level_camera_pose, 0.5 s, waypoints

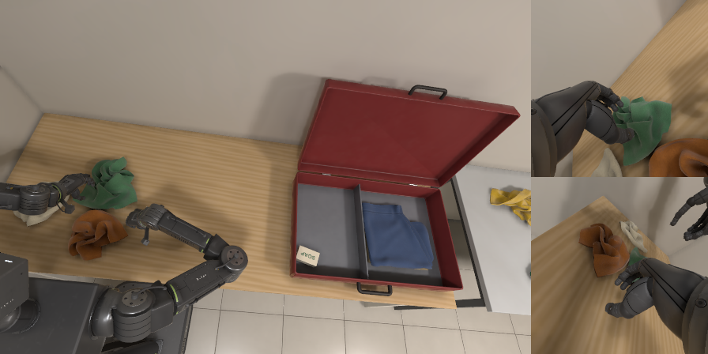R -355 1087 306, 0 100 0, -96 0 28, 34, tips 13 16 105, 18 63 105, 4 63 105, -10 63 103, -23 65 92. L -524 973 399, 3 100 8, -26 9 -96, 41, tips 12 -13 104, 18 -66 105, 3 -66 105, -11 -66 102, -24 -68 91. Base. Camera 1965, 11 89 45, 99 -12 0
R411772326500600500404500528034t500500500i500500500m500500500r500500500l500500500 L369743350503600508474509404041t500500500i500500500m500500500r500500500l500500500 B500500500

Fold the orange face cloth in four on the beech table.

R389783326500600500401500512034 L369743350503600508474509404040t500501500
